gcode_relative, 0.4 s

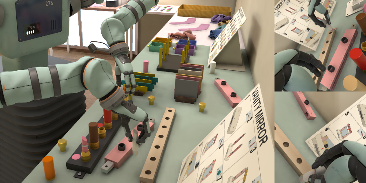R 572 -123 98, 1 0 -100, 91 41 1, 8, tips 13 29 104, 20 50 105, 5 50 105. L 417 48 129, -1 -4 -100, -93 37 -1, 41, tips 13 -13 105, 21 -67 106, 6 -66 106. Base. Camera 889 -613 513, -48 76 -43, 84 54 1

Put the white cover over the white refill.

T1 G91 G1 X-86.9 Y24.9 Z13.4 A0.0 B0.0 C0.0 S0.0
T2 G91 G1 X14.8 Y95.6 Z2.1 A0.5 B-0.1 C8.2 S48.6
